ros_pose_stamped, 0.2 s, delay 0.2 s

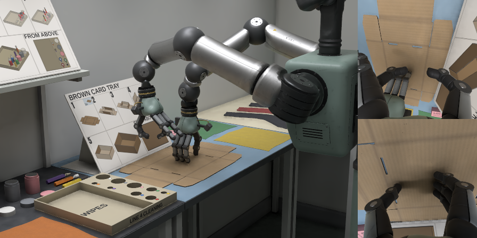R 557 -45 20, 0 1 -100, 4 100 1, 69, tips 0 -44 145, 23 42 146, 0 43 146, -23 43 146. L 622 86 104, -15 1 -99, 99 -4 -15, 36, tips 0 28 129, 23 -101 130, 0 -26 130, -23 -101 130. Base. Camera -426 1613 646, 51 -82 -25, -85 -52 -1
right_pose: {position: {x: 0.5568, y: -0.0454, z: 0.0202}, orientation: {x: 0.021, y: 1.000, z: 0.003, w: 0.002}}
right_gripper: {position: 0.0692}
right_thumb: {thumb_x: 0.0000, thumb_y: -0.0443, thumb_z: 0.1450}
right_index: {index_x: 0.0230, index_y: 0.0425, index_z: 0.1463}
right_middle: {middle_x: 0.0000, middle_y: 0.0426, middle_z: 0.1463}
right_ring: {ring_x: -0.0230, ring_y: 0.0428, ring_z: 0.1465}
left_pose: {position: {x: 0.6217, y: 0.0858, z: 0.1037}, orientation: {x: -0.718, y: -0.692, z: 0.049, w: 0.055}}
left_gripper: {position: 0.0361}
left_thumb: {thumb_x: 0.0000, thumb_y: 0.0277, thumb_z: 0.1288}
left_index: {index_x: 0.0230, index_y: -0.1014, index_z: 0.1303}
left_middle: {middle_x: 0.0000, middle_y: -0.0262, middle_z: 0.1303}
left_ring: {ring_x: -0.0230, ring_y: -0.1014, ring_z: 0.1303}
base: {forward: 0.0000, left: 0.0000, turn_left: 0.000}

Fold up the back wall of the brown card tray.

right_pose: {position: {x: 0.5508, y: -0.0452, z: 0.0151}, orientation: {x: 0.022, y: 1.000, z: -0.004, w: 0.003}}
right_gripper: {position: 0.0722}
right_thumb: {thumb_x: 0.0000, thumb_y: -0.0453, thumb_z: 0.1450}
right_index: {index_x: 0.0230, index_y: 0.0443, index_z: 0.1473}
right_middle: {middle_x: 0.0000, middle_y: 0.0446, middle_z: 0.1473}
right_ring: {ring_x: -0.0230, ring_y: 0.0433, ring_z: 0.1467}
left_pose: {position: {x: 0.6225, y: 0.0859, z: 0.1034}, orientation: {x: -0.718, y: -0.692, z: 0.050, w: 0.055}}
left_gripper: {position: 0.0364}
left_thumb: {thumb_x: 0.0000, thumb_y: 0.0277, thumb_z: 0.1287}
left_index: {index_x: 0.0230, index_y: -0.1032, index_z: 0.1291}
left_middle: {middle_x: 0.0000, middle_y: -0.0264, middle_z: 0.1304}
left_ring: {ring_x: -0.0230, ring_y: -0.1032, ring_z: 0.1291}
base: {forward: 0.0001, left: -0.0001, turn_left: 0.000}
